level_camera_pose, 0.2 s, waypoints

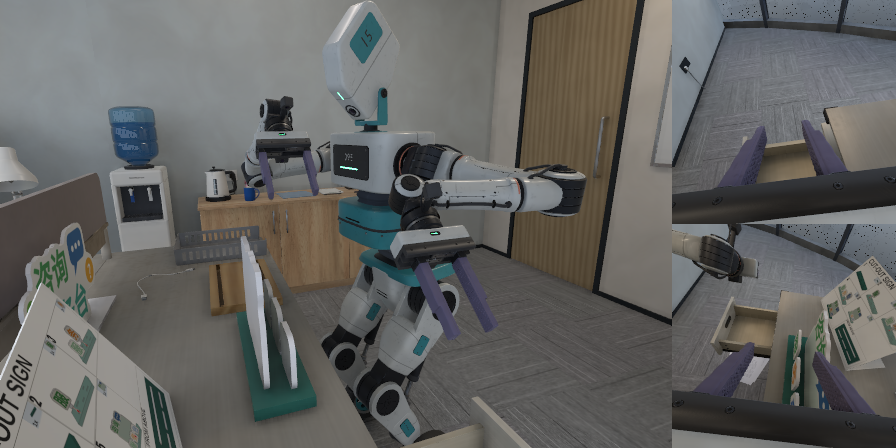R -98 129 840, 23 68 -69, -95 0 -32, 89. L 192 284 505, 24 64 -73, -95 -1 -32, 54. Base. Camera 1208, 0 24 97, 100 2 0
R475532460523568431405500468089 L548571376524564427405499468054 B500500500

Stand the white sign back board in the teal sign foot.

done
